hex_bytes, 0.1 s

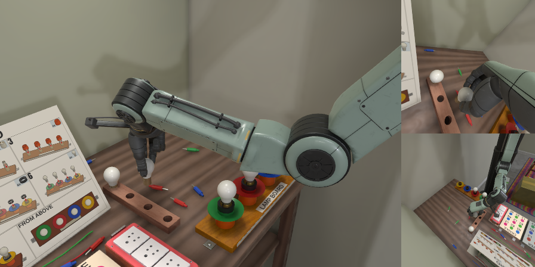R -137 476 701, 0 100 0, 4 0 100, 37, tips 19 27 148, 31 83 149, 8 82 150, -13 50 69. Base. Camera 1447, 0 48 88, 100 -1 0

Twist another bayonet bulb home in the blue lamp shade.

71E8267D480080472FCEF800800800800800800800800800800800800800800800
